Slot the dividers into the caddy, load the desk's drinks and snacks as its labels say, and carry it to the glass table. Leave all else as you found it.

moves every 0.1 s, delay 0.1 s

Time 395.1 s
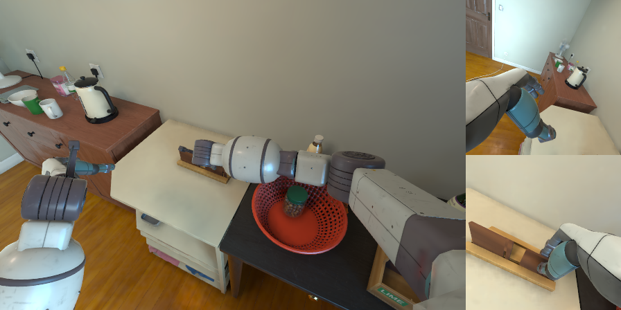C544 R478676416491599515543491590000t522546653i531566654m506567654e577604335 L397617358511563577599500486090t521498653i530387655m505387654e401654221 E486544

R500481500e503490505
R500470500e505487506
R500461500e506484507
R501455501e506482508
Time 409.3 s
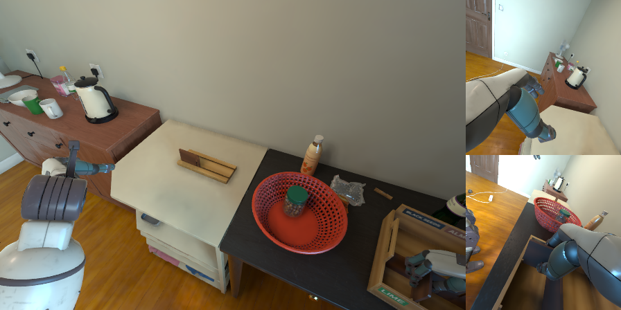C544 R636675298487599496421492560000t523546653i531566654m506568654e670549202 L397617358511563577599500486090t521498653i530387655m505387654e401654221 E486544

hold
hold
hold
hold
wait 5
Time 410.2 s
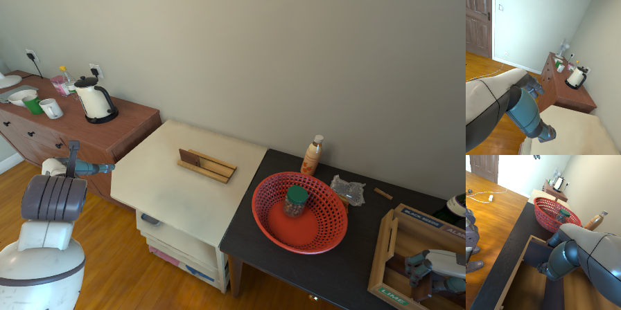C544 R636675298487599496421492560000t522547653i531566654m506568654e670549202 L397617358511563577599500486090t521498653i530387655m505387654e401654221 E486544

hold
hold
hold
hold
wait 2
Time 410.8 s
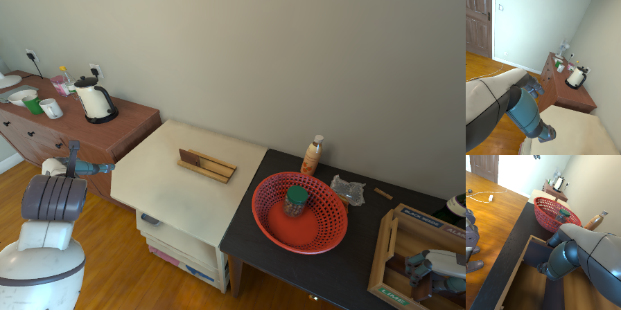C544 R637675298487599496421492560000t522547653i531566654m506568654e670549202 L397617358511563577599500486090t521498653i530387655m505387654e401654221 E486544

hold
hold
hold
hold
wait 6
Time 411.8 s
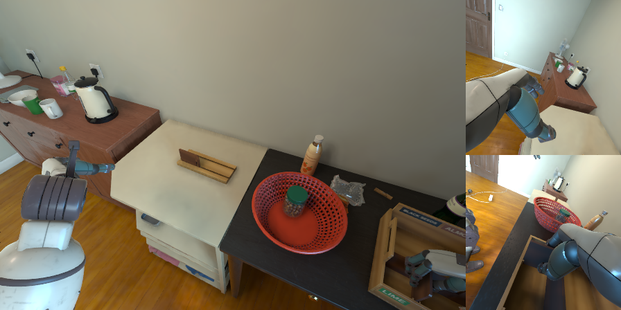C544 R637676298488599496421492560000t521547653i531566654m506568655e670550202 L397617358511563577599500486090t521498653i530387655m505387654e401654221 E486544

hold
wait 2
Ri498484493m500490495
R500503498
hold
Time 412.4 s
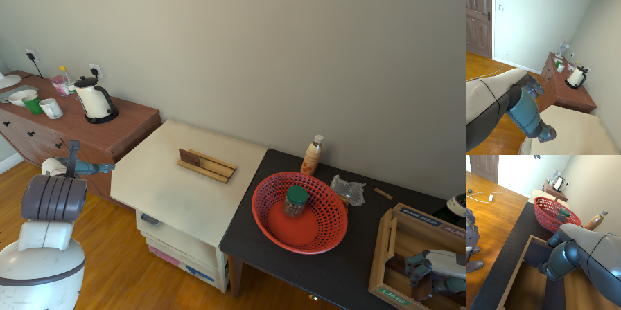C544 R637676298488599496421492560000t521547653i529566654m506568654e670550202 L397617358511563577599500486090t521498653i530387655m505387654e401654221 E486544

hold
hold
hold
R500500499t502515495i501489496m501493497
R500499500t501504499i500497499m500498499
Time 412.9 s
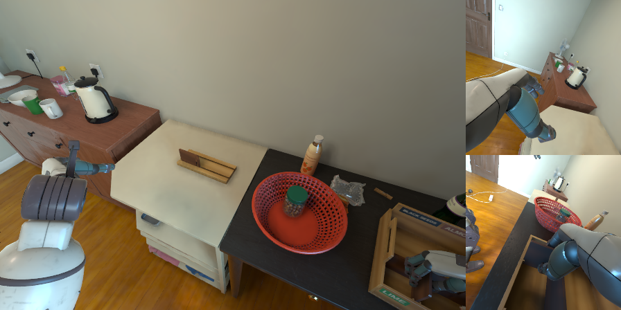C544 R636676298487599496421492560000t520547653i528566654m506568655e670550202 L397617358511563577599500486090t521498653i530387655m505387654e401654221 E486544

R500497500t500499500i499500500m500501500
R500497500i499501500
R500498500
R500498501t500500499i500501500m500501500
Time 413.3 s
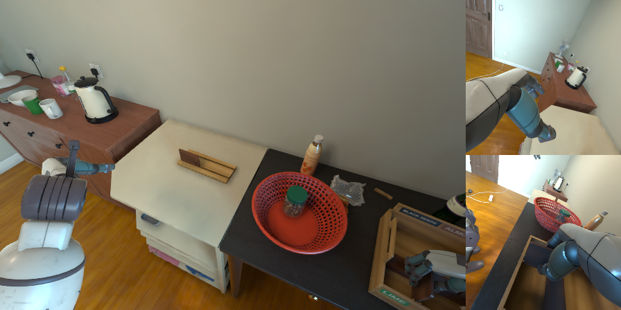C544 R636675298488599496421492560004t520544653i528568655m506570655e670549202 L397617358511563577599500486090t521498653i530387655m505387654e401654221 E486544

R500493500501499500500t500498499i500503499m500503499
R499487499501498499500t501493500i500510499m500509499
R499484499502498499500t501492501i501510500m500508500
R499484499502498499500t501495501i501507501
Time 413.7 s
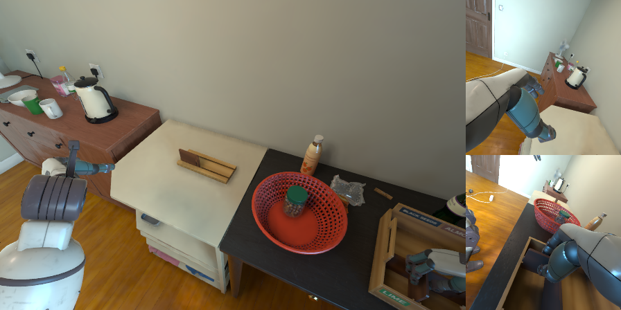C544 R636672298488599497420492559015t521540652i528574654m506576654e669547199 L397617358511563577599500486090t521498653i530387655m505387654e401654221 E486544

R500484499501497499500t500499500m500501500
R500485499501497499500t500501500i501500500
R500491499
hold
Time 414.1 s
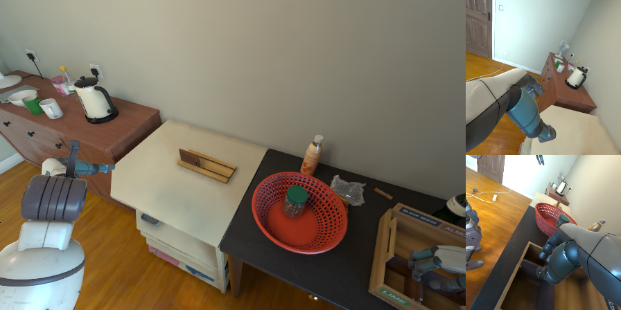C544 R636665298490599499417492556020t521537653i530578655m506578654e669544196 L397617358511563577599500486090t521498653i530387655m505387654e401654221 E486544

hold
hold
hold
hold
hold
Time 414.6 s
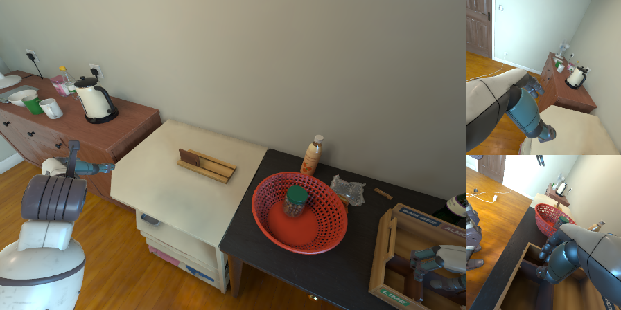C544 R636665297490599499417492556020t521538653i530578654m506578654e669544196 L397617358511563577599500486090t521498653i530387655m505387654e401654221 E486544

hold
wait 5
R500481501t500497500i500503500m500503500
R498464503
R489461513500503500500
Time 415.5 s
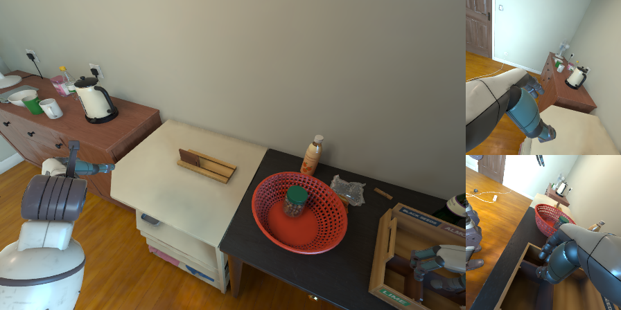C544 R636660298490599499418492556023t521536653i530580654m506580654e667541194 L397617358511563577599500486090t521498653i530387655m505387654e401654221 E486544

R479471526500505500500
R472484538499507500500
R469495543499508500500
R467501545499509500500
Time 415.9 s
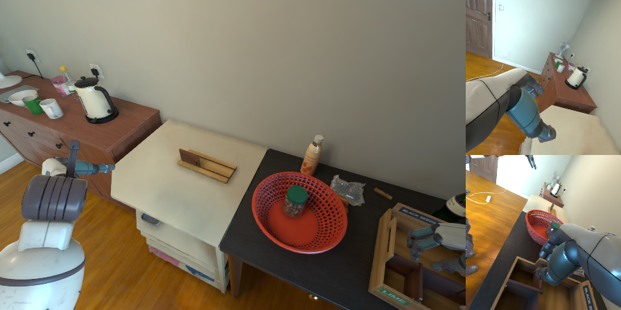C544 R627650309489599500422492562026t521535653i530581654m506581654e671536204 L397617358511563577599500486090t521498653i530387655m505387654e401654221 E486544

R467501545500509500500
R465500543500509500500
R465500542500509499500
R466500538500509499500e502497549
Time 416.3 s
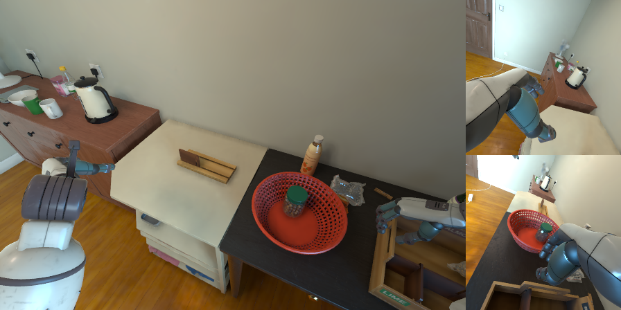C544 R612650327489599500431492572026t521535653i530581654m506581654e673533226 L397617358511563577599500486090t521498653i530387655m505387654e401654221 E486544

R468501535501508499500e501501542
R470500531501508500500e499503538
R471500526501507500500e498503536
R471501523501507500500e498510530
